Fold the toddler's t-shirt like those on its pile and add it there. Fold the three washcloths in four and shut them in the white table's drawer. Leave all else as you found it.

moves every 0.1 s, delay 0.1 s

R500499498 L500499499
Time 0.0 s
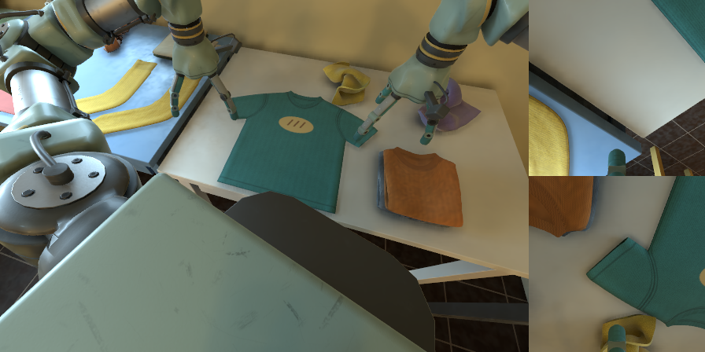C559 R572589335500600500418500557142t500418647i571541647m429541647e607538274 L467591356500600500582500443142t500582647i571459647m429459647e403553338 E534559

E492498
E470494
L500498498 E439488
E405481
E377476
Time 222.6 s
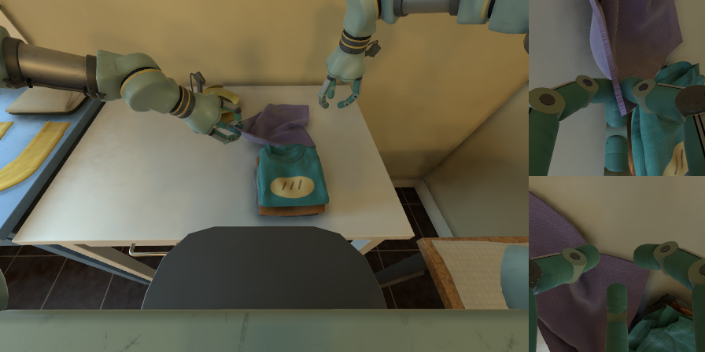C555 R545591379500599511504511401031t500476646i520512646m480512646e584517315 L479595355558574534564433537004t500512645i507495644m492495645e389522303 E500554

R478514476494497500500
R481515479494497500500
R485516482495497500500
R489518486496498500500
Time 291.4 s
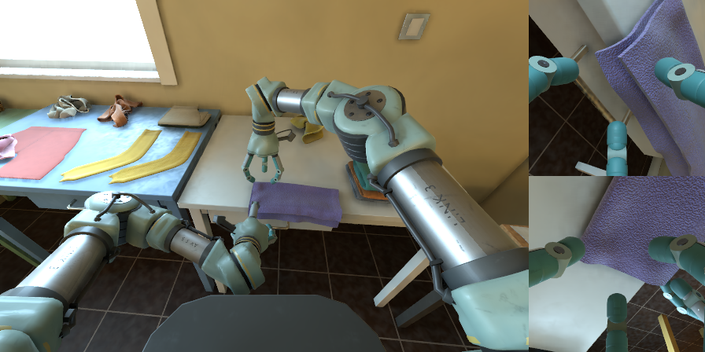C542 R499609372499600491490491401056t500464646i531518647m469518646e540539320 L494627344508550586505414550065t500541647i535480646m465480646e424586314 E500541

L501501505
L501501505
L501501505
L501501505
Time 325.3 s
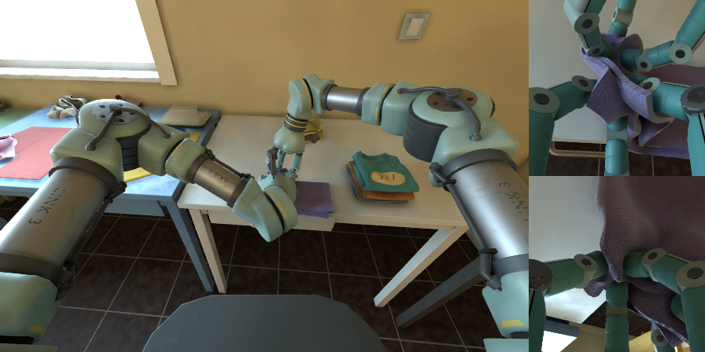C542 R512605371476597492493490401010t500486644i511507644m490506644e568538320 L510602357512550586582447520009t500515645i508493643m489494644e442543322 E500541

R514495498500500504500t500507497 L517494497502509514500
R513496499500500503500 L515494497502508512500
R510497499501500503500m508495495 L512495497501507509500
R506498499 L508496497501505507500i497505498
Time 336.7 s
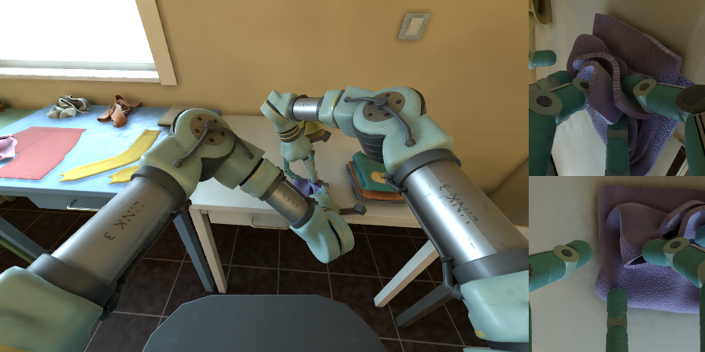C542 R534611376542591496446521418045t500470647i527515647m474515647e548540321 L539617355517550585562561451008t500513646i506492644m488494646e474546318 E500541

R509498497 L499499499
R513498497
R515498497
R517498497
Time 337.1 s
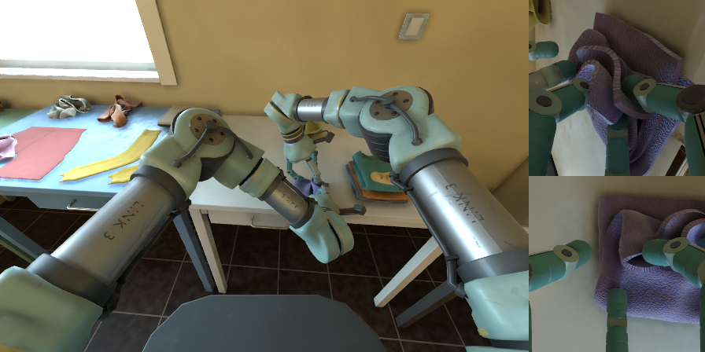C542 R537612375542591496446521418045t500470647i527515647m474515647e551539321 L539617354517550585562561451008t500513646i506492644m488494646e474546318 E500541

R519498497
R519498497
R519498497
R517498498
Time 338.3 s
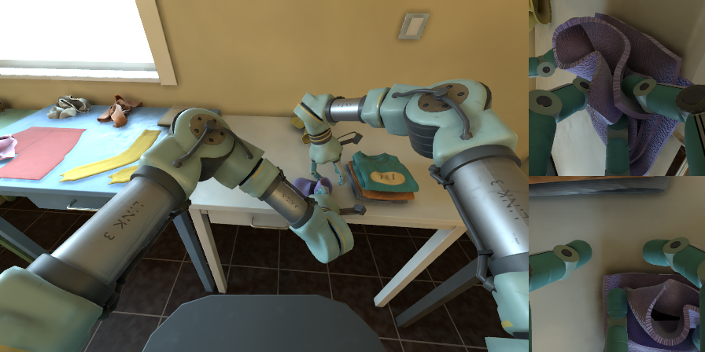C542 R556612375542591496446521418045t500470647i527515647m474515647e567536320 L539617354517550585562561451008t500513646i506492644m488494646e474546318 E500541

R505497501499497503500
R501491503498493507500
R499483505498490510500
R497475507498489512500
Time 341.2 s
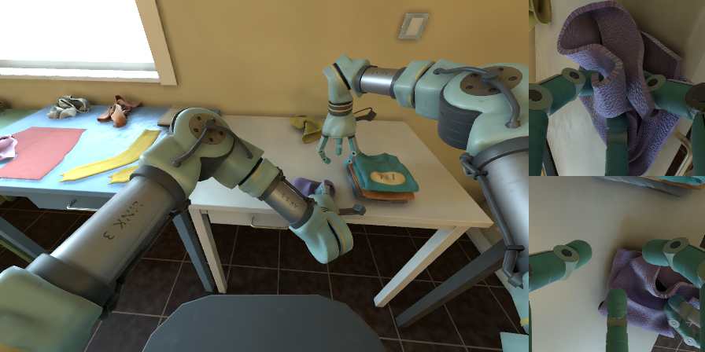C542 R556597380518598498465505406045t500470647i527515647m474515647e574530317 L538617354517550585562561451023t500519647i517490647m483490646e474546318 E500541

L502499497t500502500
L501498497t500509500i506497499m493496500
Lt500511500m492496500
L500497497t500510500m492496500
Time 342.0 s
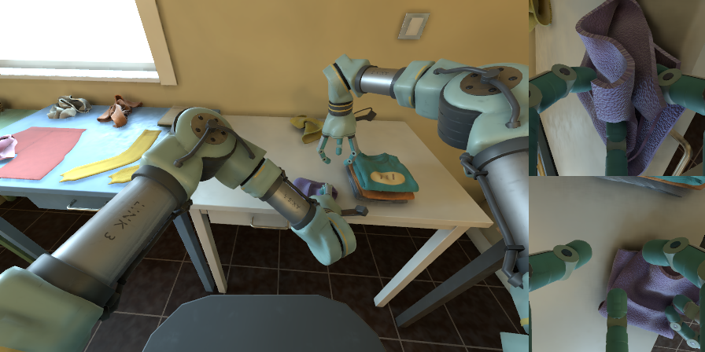C542 R556597380518598498465505406045t500470647i527515647m474515647e574530317 L539616353517550585562561451041t500531646i522487646m475485647e474545317 E500541

L498495497t500489497i490506495m512508495
L499495496t500494499i495503498m507504498
L499495495t500499500i499501501m502501500
L498496492t500501501i502499502m498499502
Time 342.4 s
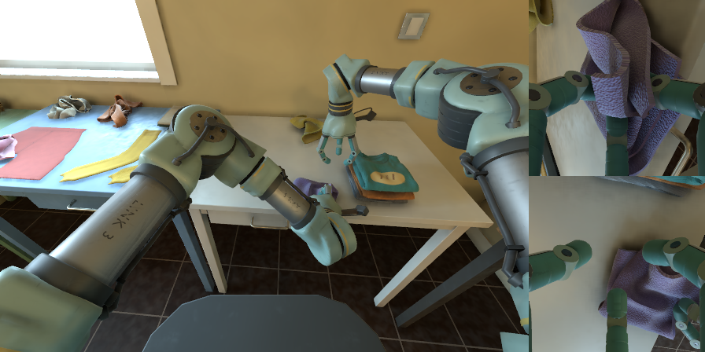C542 R556597380518598498465505406045t500470647i527515647m474515647e574530317 L539615353517550585562561451018t500520644i512493642m486492643e474544317 E500541

L497495489t500502501i503499502
L497495486i502499502m497499502
L496494484t500501501i502499502
L496495483t500501501i502499501m498499501
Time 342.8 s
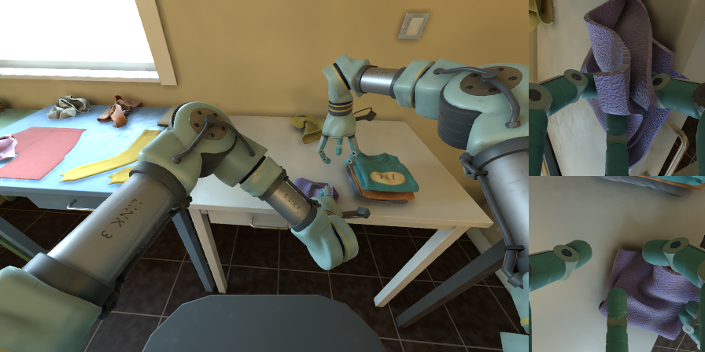C542 R556597380518598498465505406045t500470647i527515647m474515647e574530317 L538614350517550585562561451022t500522645i515492645m484491645e475543317 E500541

L496495484
L496495485500499499500t500501500i502499500m498499500e498501501
L496495488499497496500t500504500i506496501m495497501e494506503
L495495491498495492500t500508500i510494501m491494501e488515506
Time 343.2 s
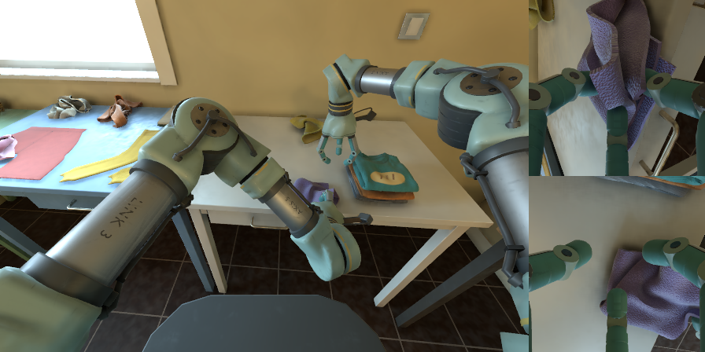C542 R556597380518598498465505406045t500470647i527515647m474515647e574530317 L537613344517550585563561451026t500523646i517491646m482490646e476541316 E500541

L494496493497492488500t500509501i511494501m490494501e486519507
L493495494496490485500
L492495495496488483500t500503500
L490495495496488483500
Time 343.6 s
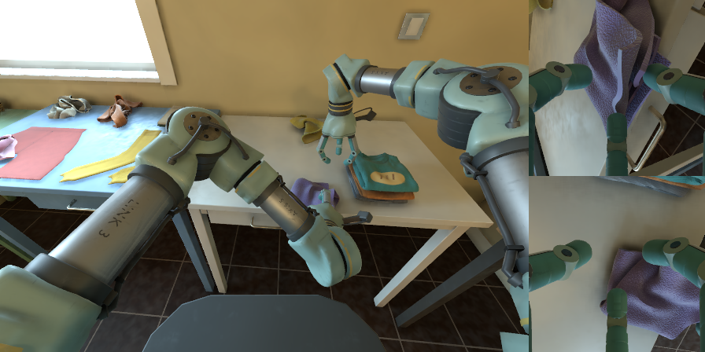C542 R556597380518598498465505406045t500470647i527515647m474515647e574530317 L536612342516551584573551455047t500532647i527485647m473484647e472546318 E500541

L489496495496489483500
L488495496496489483500
L487495497496489483500
L486495497496488483500
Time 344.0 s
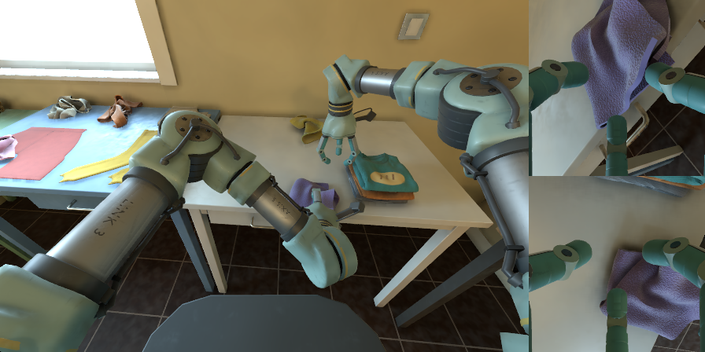C541 R555597384518598498465505406045t500470647i527515647m474515647e573530320 L531610344516552584587533464050t500533646i529484647m471483647e467547323 E500541

L485495497495488483500
L485495497495488483500
L484495497495489483500
L484496498496489483500
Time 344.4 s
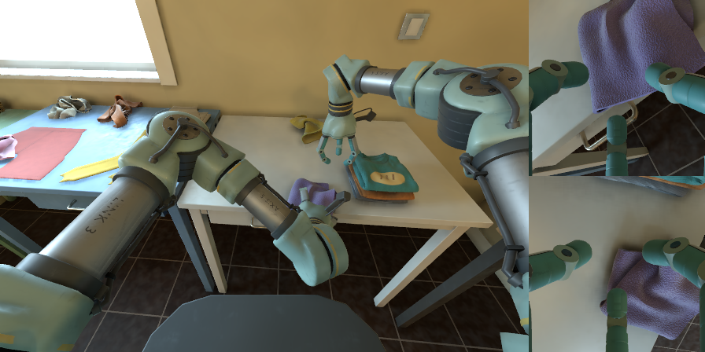C541 R555597384518598498465505406045t500470647i527515647m474515647e573530320 L527609343515554583596512475050t500533646i529484647m471483647e462547324 E500541

L483495498496489484500
L484495498496489484500e480508503
L484495497496488484500
L484496497496488483500
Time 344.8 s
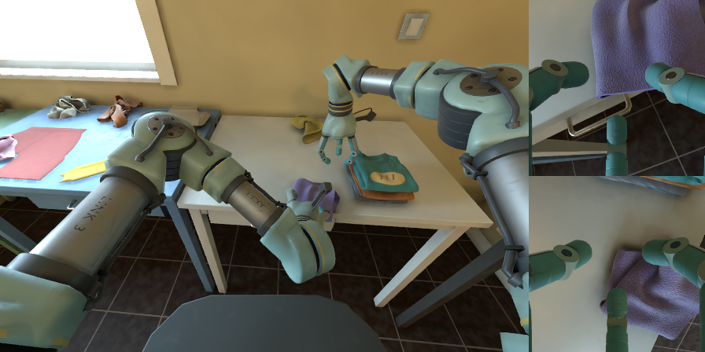C541 R555597384518598498465505406045t500470647i527515647m474515647e573530320 L521607343514555582599492488050t500533646i529484647m471483647e456548325 E500541

L484495497496488483500
L485495498496489484500
L486496498496490485500
L489496498497492488500
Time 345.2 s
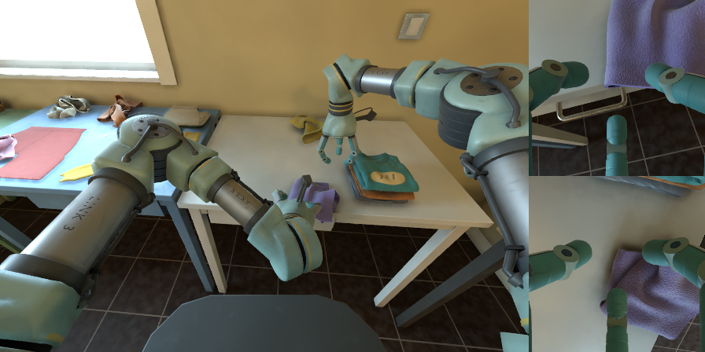C542 R556597380518598498465505406045t500470647i527515647m474515647e575530317 L517607339514556581596472503050t500533646i529484647m471483647e452550322 E500541

L492497497498494490500
L495497497499496494500
L497498498
hold
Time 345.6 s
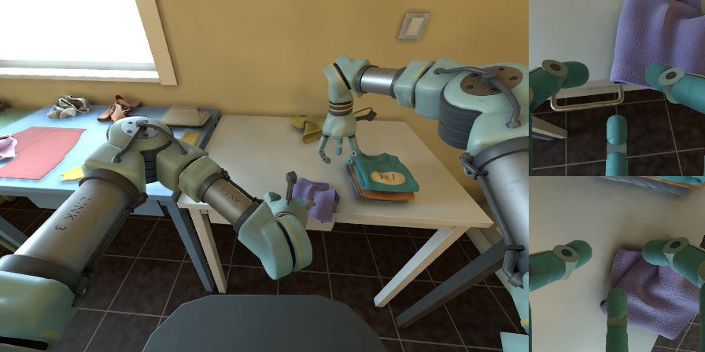C542 R556597380518598498465505406045t500470647i527515647m474515647e575530317 L515606339515557581591460512050t500533646i529484647m471483647e448551322 E500541

hold
L497498500499499498500
L494498501498498496500
L490497502497496493500
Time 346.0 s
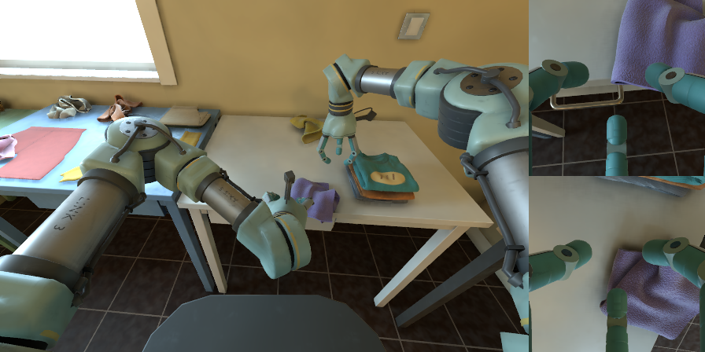C542 R556597380518598498465505406045t500470647i527515647m474515647e575530317 L514606339515557581590459513050t500533646i529484647m471483647e447551322 E500541

L487496503496495490500
L484494505495494487500
L482494507494493486500
L481494507494492485500
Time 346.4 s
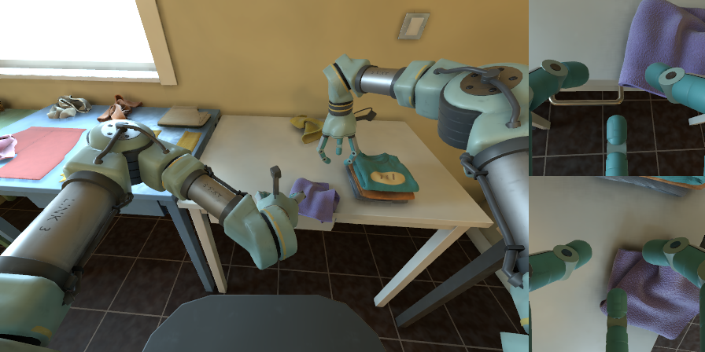C542 R556597380518598498465505406045t500470647i527515647m474515647e575530317 L510605341517560578583449521050t500533646i529484647m471483647e440552322 E500541

L481494507494492485500e461513495
L481494507494492485500
L480494507493492484500
L480493507493492484500
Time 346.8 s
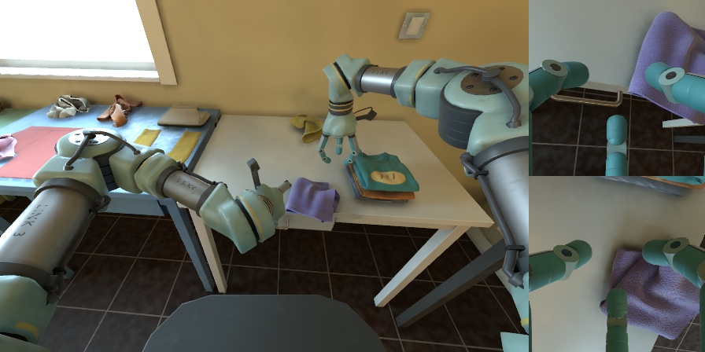C542 R556597380518598498465505406045t500470647i527515647m474515647e575530317 L504603343520562576571437533050t500533646i529484647m471483647e428555321 E500541

L480493507493492484500
L481494507494492485500
L481494507494492485500
L481494507494492485500
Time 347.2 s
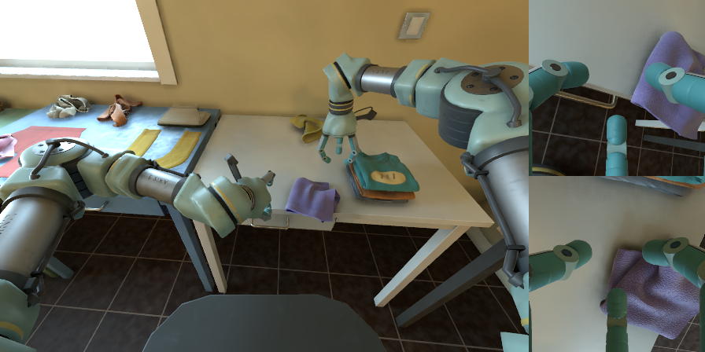C542 R556597380518598498465505406045t500470647i527515647m474515647e575530317 L497602346525564572554429544050t500533646i529484647m471483647e416558317 E500541

L481494507494493485500
L482494506494493486500
L484495505495494487500
L487496504496495490500
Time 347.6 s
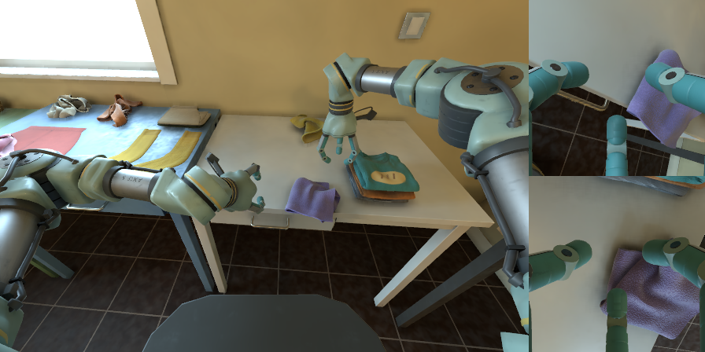C542 R556597380518598498465505406045t500470647i527515647m474515647e575530317 L491600349530565570537424554050t500533646i529484647m471483647e405560313 E500541

L491497503497496493500
L495498501498498496500
hold
hold
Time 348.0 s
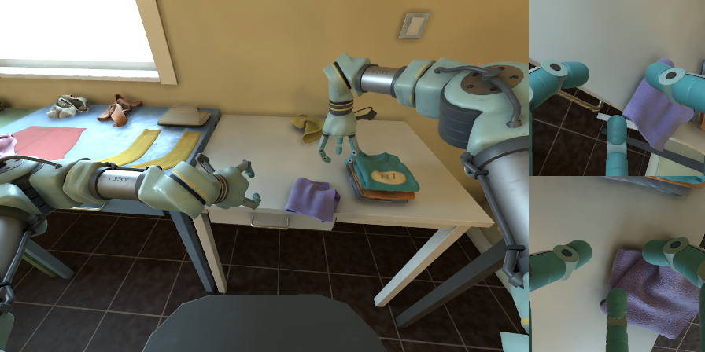C542 R557597380518598498465505406045t500470647i527515647m474515647e575530317 L488600350533565569528424558050t500533646i529484647m471483647e399562310 E500541

L500498499
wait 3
L501499499
L502499499
hold
hold
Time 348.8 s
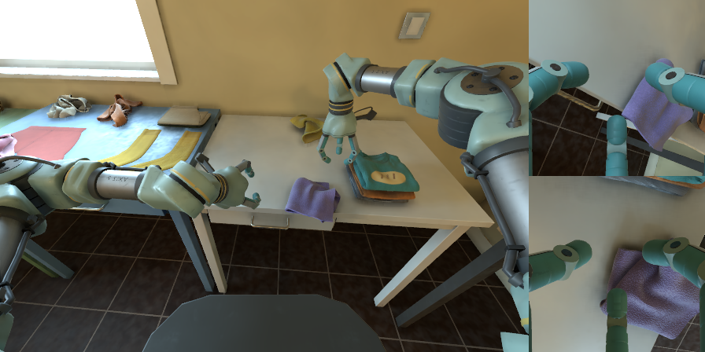C542 R556597380518598498465505406045t500470647i527515647m474515647e575530317 L488599350533564569528424558050t500533646i529484647m471483647e399562309 E500541

hold
R499499496500499501500i499499500m501499500
R498500493500498502500t500504499i495497498m505497498
R497500489500495503500t500502500i498499500m501499500
R496501486500494504500t500504499i495497498m505497498
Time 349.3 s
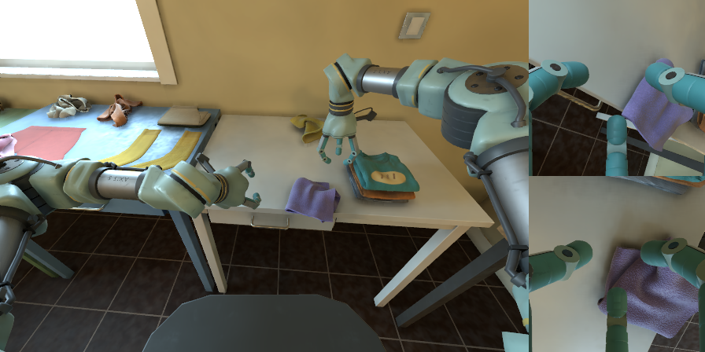C542 R556597379516599498467504406040t500471646i524514646m477514646e576530316 L488600350533565569528424558050t500533646i529484647m471483647e399562309 E500541

R494501483500492506500t500499500i501500500m499501500
R493501480500491507500t500500501i501500501m499501501
R493501479500490507500t500499501i502501501
R493502478500490507500
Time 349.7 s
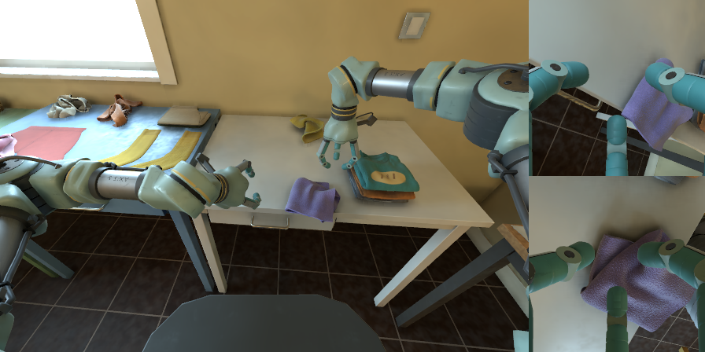C542 R554598374510599500476502403040t500472647i524514646m477514646e583529314 L488599350533565569528424558050t500533646i529484647m471483647e399562309 E500541

R493502480500490507500
R494502482499491506500
R495501486499493505500
R496501489499495503500
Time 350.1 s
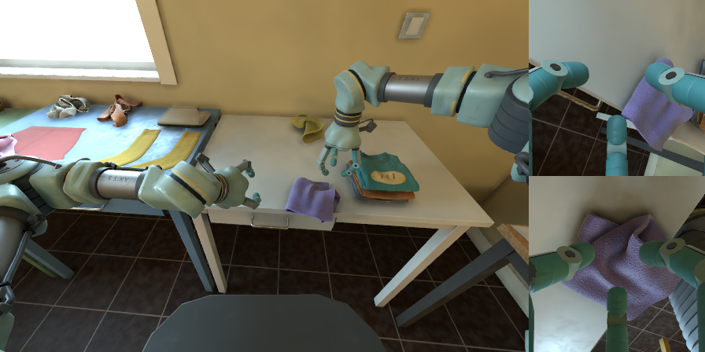C542 R551599368502600500487501401040t500472647i524514647m476514647e591529311 L488599350533565569528424558050t500533646i529484647m471483647e399562310 E500541

hold
hold
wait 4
R501498500
hold
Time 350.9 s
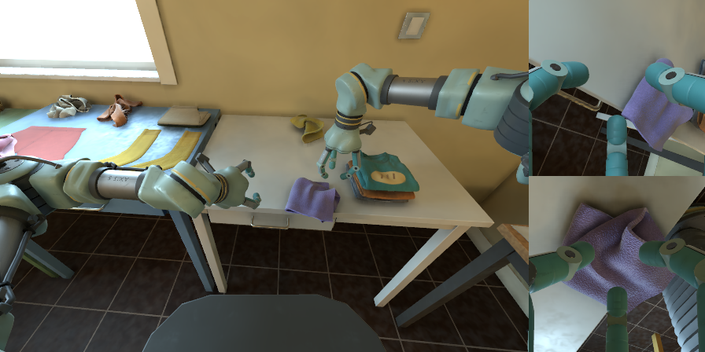C542 R550599366500600500490500400040t500472647i524514647m476514647e593530310 L488600350533565569528424558050t500533646i529484647m471483647e399562310 E500541

hold
hold
R499500498501502500500t500498500i502501500m498501500
R499502498501504500500
R498505497500508500500i501501500
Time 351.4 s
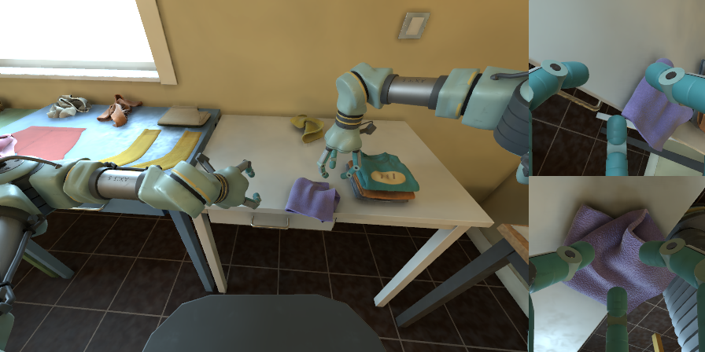C542 R551599366500600500490500401041t500472647i525514647m476514647e593530310 L488600350533565569528424558050t500533646i529484647m471483647e399562310 E500541

R498507497500511500500
R496508496500513500500
R496510495500515500500
R496511495500516500500
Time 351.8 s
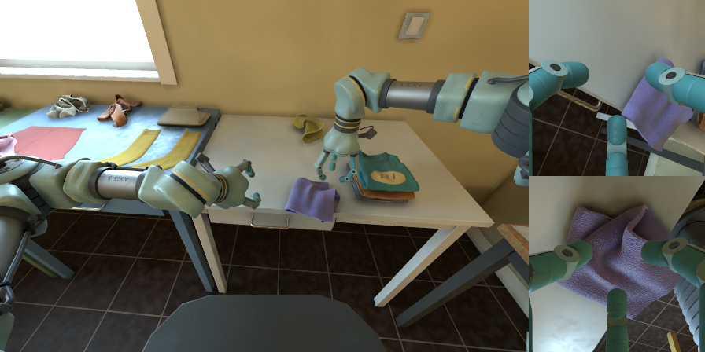C542 R550602366500600500478500402044t500470647i526515647m474515647e593531311 L488600350533565569528424558050t500533646i529484647m471483647e399562310 E500541

R496512495500517500500
R497511497500517500500
R497511497500516500500
R498511498500513500500
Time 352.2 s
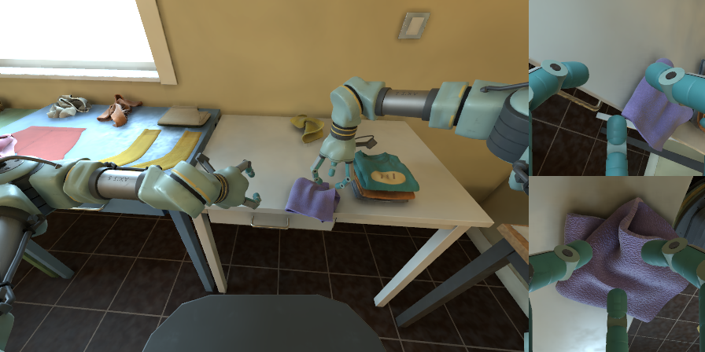C542 R548606365500600500460500408044t500470647i526515647m474515647e593534311 L488600350533565569528424558050t500533646i529484647m471483647e399562310 E500541

R499511498500510500500
R500510498501507500500
R500510498501505500500
R500510499500504501500
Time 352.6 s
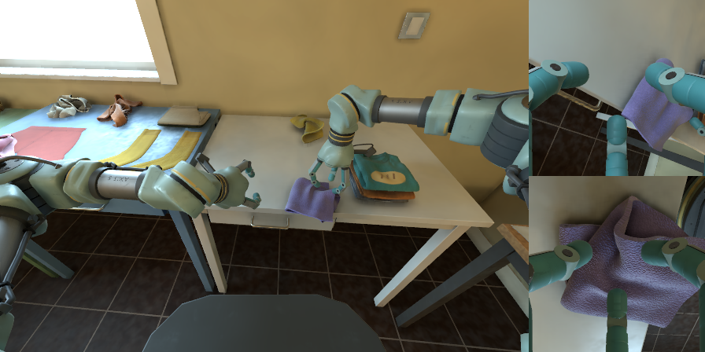C542 R548610364501600500448500415044t500470647i526515647m474515647e593537312 L488600350533565569528424558050t500533646i529484647m471483647e399562310 E500541

R500510499500504500500
R500510499500504500500
R500509499
R500507499500502500500
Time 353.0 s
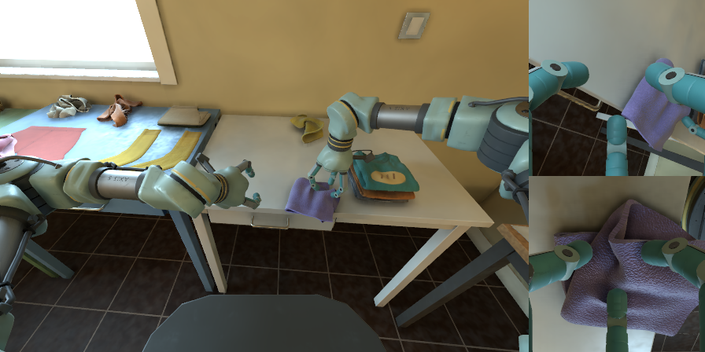C542 R548614364500600500443500418044t500470647i526515647m474515647e594539312 L488600350533565569528424558050t500533646i529484647m471483647e399562310 E500541

R500504499
hold
hold
hold
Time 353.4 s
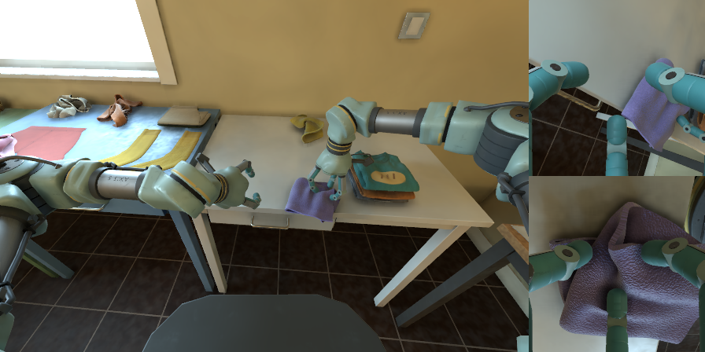C542 R548616364500600500442500419044t500470647i526515647m474515647e593541312 L488600350533565569528424558050t500533646i529484647m471483647e399562310 E500541

Rt500501500m501499500
Rt500505498i495497498m505497498
R500499499t500504500i497498500m503498500
R501499499t500502499i497499499m503498499
Rt500504499i495497499m506496498
Rt500501500i500500501m501499500
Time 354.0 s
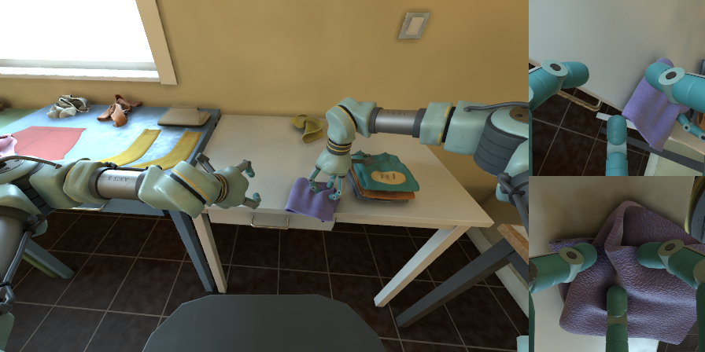C542 R548617364500600500442500419037t500474646i523513646m477513646e593541312 L488600350533565569528424558050t500533646i529484647m471483647e399562310 E500541

Rt500503499i497498499m504498499
Rt500500501i501500501m499501501
Rt500501500i497498499m502499500
Rt500501501i499499501m501499501
Rt500501500i498499500m502499500
Rt500505499i494497498m506496498
Rt500501500i499499500m501499500
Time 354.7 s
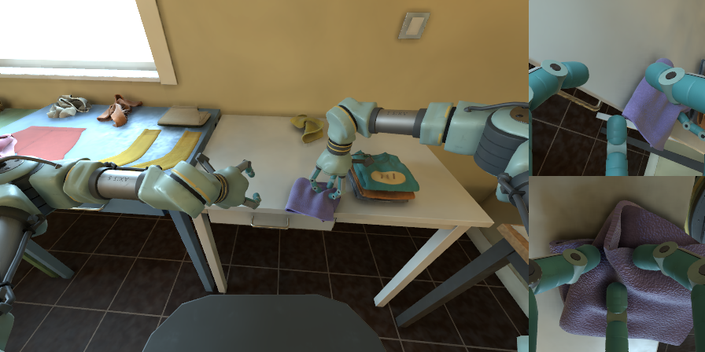C542 R548617364500600500442500419030t500477646i520511646m481511646e594541312 L488600350533565569528424558050t500533646i529484647m471483647e399562310 E500541

Rt500504499i495497498m505497498
R500499500t500499501i502501501m499501501
Rt500502499i497498499m503498499
R500499499t500505499i494497498m506497498
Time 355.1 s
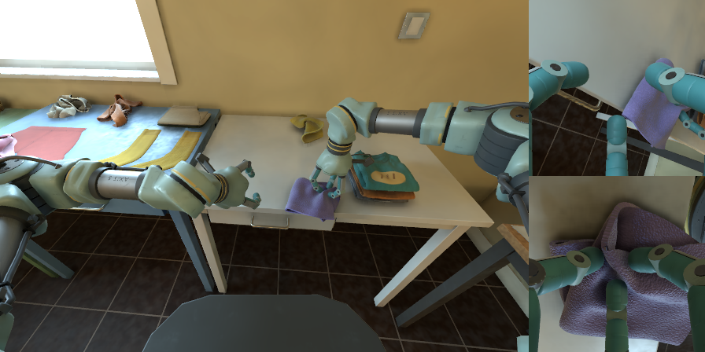C542 R548617364500600500442500419022t500480646i516509645m484509645e594541312 L488600350533565569528424558050t500533646i529484647m471483647e399562310 E500541

Rt500505498
R501499499t500504499m505497498
Rt500503499i496498499m504498499
hold
